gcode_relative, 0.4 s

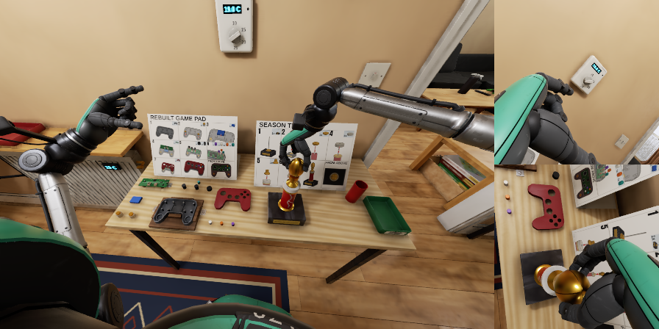R 482 -44 268, -21 -32 -92, 49 78 -38, 41, tips 16 18 124, 24 74 125, 6 74 125, -10 40 58, -21 40 53. L 412 366 450, 42 -91 8, -83 -42 -37, 72, tips 15 12 123, 15 -105 124, 6 -43 75, -10 -40 66, -22 -39 60. Base. Camera 98 19 625, 69 17 -70, 23 -97 -1

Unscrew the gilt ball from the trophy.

T1 G91 G1 X-2.4 Y1.7 Z0.5 A0.9 B-0.6 C50.8 S25.8
T1 M100 (index) 1.0 0.3 0.6
T1 M100 (ring) -0.8 1.6 -1.9
T1 M100 (little) -0.5 1.0 -1.8
T2 G91 G1 X0.0 Y0.0 Z0.0 A0.0 B0.0 C0.0 S71.7
